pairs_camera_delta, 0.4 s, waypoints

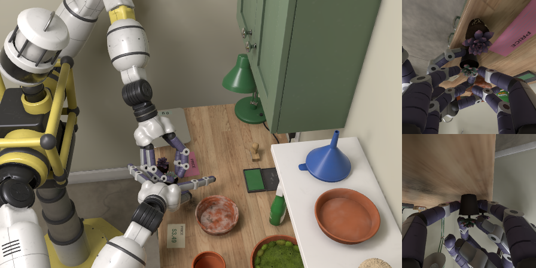R -115 171 1909, 18 -30 94, -98 -14 14, 43, tips 29 -34 229, 29 35 237, -29 160 210, -29 -160 210. L -108 155 1867, 37 90 22, 82 -43 39, 47, tips 30 36 234, 29 -37 234, -29 -22 231, -29 21 231. Camera 1559, -1 -69 -73

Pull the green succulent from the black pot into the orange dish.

R: position x=+0 y=+0 z=+1 rotation rx=+0.0 ry=+0.0 rz=+0.0 grip=-15 thumb thumb_x=+0 thumb_y=+7 thumb_z=-2 index index_x=+0 index_y=-11 index_z=-3 middle middle_x=+0 middle_y=+0 middle_z=+0 ring ring_x=+0 ring_y=+0 ring_z=+0 | L: position x=+0 y=-24 z=-25 grip=-17 thumb thumb_x=+0 thumb_y=-8 thumb_z=-2 index index_x=+0 index_y=+14 index_z=-4 middle middle_x=+0 middle_y=+0 middle_z=+0 ring ring_x=+0 ring_y=+0 ring_z=+0
